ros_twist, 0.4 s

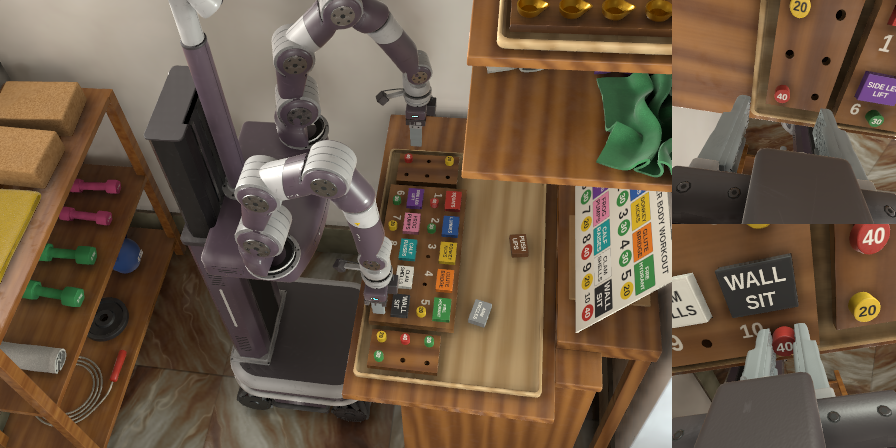R 300 -203 834, -1 0 -100, 0 -100 0, 20. L 340 266 918, -1 -1 -100, 0 -100 1, 60. Base. Camera 514 -1093 2443, -18 56 -81, 98 17 -10

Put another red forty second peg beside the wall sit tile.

right_twist: {linear: {x: 0.000, y: 0.002, z: -0.020}, angular: {x: 0.00, y: 0.00, z: 0.00}}
right_gripper: {position: 0.000}
left_twist: {linear: {x: 0.000, y: 0.000, z: 0.000}, angular: {x: 0.00, y: 0.00, z: 0.00}}
left_gripper: {position: 0.060}
cmd_vel: {linear: {x: 0.000, y: 0.000}, angular: {z: 0.000}}
